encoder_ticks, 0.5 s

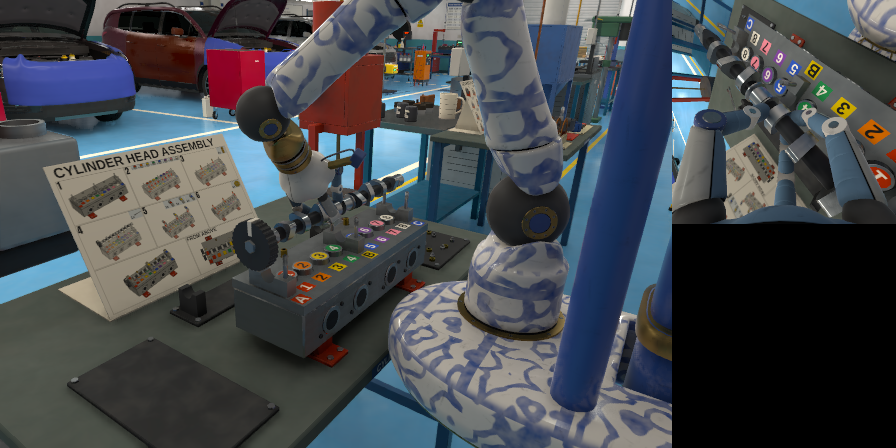R joints -33 13 1 119 -35 76 -39, 377 41 211, 1 -67 -75, 0 75 -67, 21, tips 0 -26 143, 9 11 146, -12 11 147. Torso joints 511. Base. Camera -86 712 507, 52 -77 -37, -82 -57 2
1673,2201,2055,3403,1647,2916,1604,21,0,-26,143,9,11,146,-12,11,147,511,0,0,2048

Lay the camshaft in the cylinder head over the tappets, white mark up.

1674,2240,2056,3422,1641,2868,1640,35,0,6,124,-30,-17,99,30,-18,99,512,0,0,2048
